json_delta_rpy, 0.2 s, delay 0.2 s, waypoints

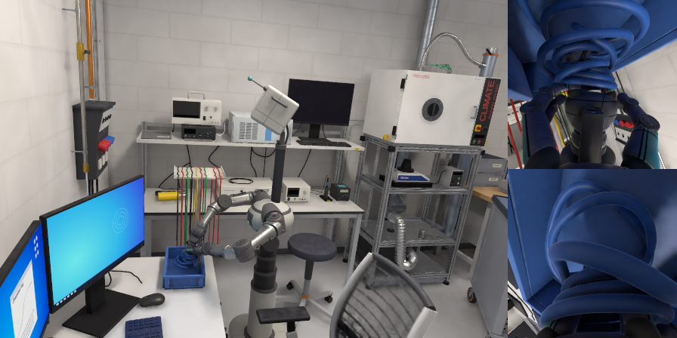R 456 50 789, 38 18 -91, -82 -39 -42, 0, tips 0 28 72, 8 3 95, -8 6 95. L 429 45 845, 55 -70 -46, 82 38 42, 58, tips 0 33 97, 8 -37 97, -8 -35 97. Camera 500 1701 1756, -21 -94 -26, -98 20 8

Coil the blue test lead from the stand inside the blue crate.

{"right": {"position": {"x": -4.0, "y": -2.8, "z": 10.6}, "rotation": {"roll": -0.1, "pitch": 0.2, "yaw": 0.0}, "grip": 0.53, "thumb": {"thumb_x": 0.0, "thumb_y": -48.1, "thumb_z": 21.5}, "index": {"index_x": 0.0, "index_y": 38.0, "index_z": 0.9}, "middle": {"middle_x": 0.0, "middle_y": 23.9, "middle_z": -1.2}}, "left": {"position": {"x": 0.1, "y": 0.3, "z": -1.8}, "rotation": {"roll": 0.6, "pitch": 0.2, "yaw": -0.4}, "thumb": {"thumb_x": 0.0, "thumb_y": 3.2, "thumb_z": -0.1}, "index": {"index_x": 0.0, "index_y": 1.5, "index_z": 0.5}, "middle": {"middle_x": 0.0, "middle_y": -1.5, "middle_z": -0.2}}}
